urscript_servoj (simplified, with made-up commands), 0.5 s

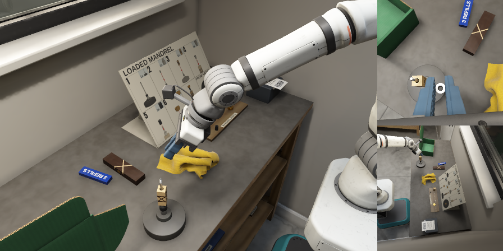R joints -39 11 107 -9 31 -163, 519 350 231, 46 27 -85, 49 -87 -1, 13. Torso joints 465. Camera 190 775 752, 42 -65 -63, -84 -54 0
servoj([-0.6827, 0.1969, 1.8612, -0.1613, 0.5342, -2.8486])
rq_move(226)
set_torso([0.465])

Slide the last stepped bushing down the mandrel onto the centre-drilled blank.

servoj([-0.7600, 0.2578, 1.8241, -0.1790, 0.4703, -2.8671])
rq_move(255)
